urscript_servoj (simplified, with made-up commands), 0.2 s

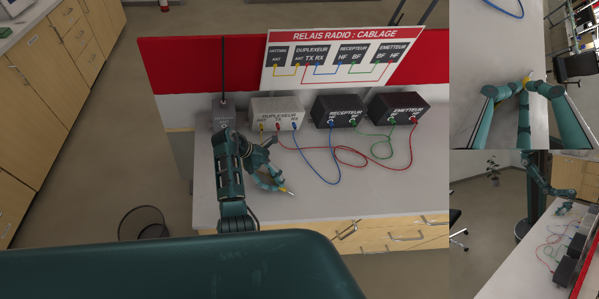R joints -92 34 72 -46 -96 166, 236 411 18, 62 -56 -55, -37 -83 42, 8, tips 0 -12 152, 10 6 153, -11 6 153. Torso joints 626. Base. Head 86 52. Camera 35 75 653, 4 61 -79, 100 -7 0
servoj([-1.5990, 0.5944, 1.2489, -0.8079, -1.6751, 2.9054])
rq_move(242)
set_thumb([0.000, -0.012, 0.152])
set_index([0.010, 0.006, 0.153])
set_middle([-0.011, 0.006, 0.153])
set_torso([0.626])
set_base([0.000, 0.000, 0.0000])
set_head([1.4986, 0.9089])

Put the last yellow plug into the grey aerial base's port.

servoj([-1.5987, 0.5953, 1.2443, -0.8062, -1.6738, 2.9076])
rq_move(255)
set_thumb([0.000, -0.006, 0.150])
set_index([0.004, 0.003, 0.150])
set_middle([-0.003, 0.002, 0.149])
set_base([0.000, 0.000, 0.0006])
set_head([1.4960, 0.9089])
